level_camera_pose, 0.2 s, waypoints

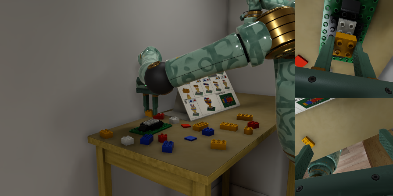R 535 0 1380, 0 100 0, 81 0 58, 110. L 9 259 1037, 0 100 0, -78 0 63, 30. Base. Camera 1134, 0 19 98, 100 2 0
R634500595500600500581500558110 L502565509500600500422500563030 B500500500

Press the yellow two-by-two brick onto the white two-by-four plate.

L502567509500600500422500562000
